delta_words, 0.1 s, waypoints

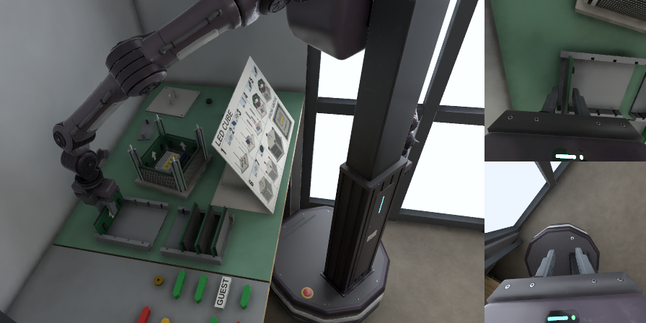R 479 1132 954, 0 100 0, 60 0 -80, 40. L -462 848 654, 0 100 0, 97 0 -25, 28. Base. Camera 1724, -6 72 69, 100 8 0

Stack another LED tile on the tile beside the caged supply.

R down 1 L down 1 near 1 tipaway 0 close 28 B500500500
